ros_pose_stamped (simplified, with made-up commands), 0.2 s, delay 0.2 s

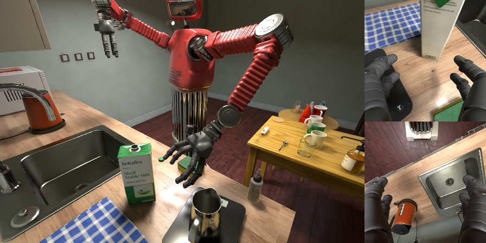R 470 41 411, 0 0 -100, 0 100 0, 126, tips 18 -74 147, 18 74 147, -18 74 147, -18 -74 147. L 380 650 100, 78 -3 -63, -3 -100 0, 98, tips 18 58 147, 18 -57 147, -18 -57 147, -18 57 147. Camera 540 1051 483, -38 -82 -44, -91 42 -1
right_pose: {position: {x: 0.4698, y: 0.0410, z: 0.4106}, orientation: {x: 0.000, y: -1.000, z: 0.000, w: 0.001}}
right_gripper: {position: 0.1261}
right_thumb: {thumb_x: 0.0184, thumb_y: -0.0738, thumb_z: 0.1467}
right_index: {index_x: 0.0184, index_y: 0.0736, index_z: 0.1467}
right_middle: {middle_x: -0.0184, middle_y: 0.0736, middle_z: 0.1467}
right_ring: {ring_x: -0.0184, ring_y: -0.0736, ring_z: 0.1467}
left_pose: {position: {x: 0.3802, y: 0.6502, z: 0.0997}, orientation: {x: 0.903, y: -0.013, z: 0.429, w: 0.008}}
left_gripper: {position: 0.0985}
left_thumb: {thumb_x: 0.0184, thumb_y: 0.0577, thumb_z: 0.1466}
left_index: {index_x: 0.0184, index_y: -0.0568, index_z: 0.1468}
left_middle: {middle_x: -0.0184, middle_y: -0.0569, middle_z: 0.1466}
left_ring: {ring_x: -0.0184, ring_y: 0.0570, ring_z: 0.1466}

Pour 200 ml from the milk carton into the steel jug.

right_pose: {position: {x: 0.4699, y: 0.0412, z: 0.4106}, orientation: {x: 0.000, y: -1.000, z: 0.000, w: 0.000}}
left_pose: {position: {x: 0.4170, y: 0.6414, z: 0.1061}, orientation: {x: 0.852, y: -0.109, z: 0.507, w: 0.064}}
left_gripper: {position: 0.0995}
left_thumb: {thumb_x: 0.0184, thumb_y: 0.0580, thumb_z: 0.1465}
left_index: {index_x: 0.0184, index_y: -0.0577, index_z: 0.1466}
left_middle: {middle_x: -0.0184, middle_y: -0.0578, middle_z: 0.1464}
left_ring: {ring_x: -0.0184, ring_y: 0.0578, ring_z: 0.1465}
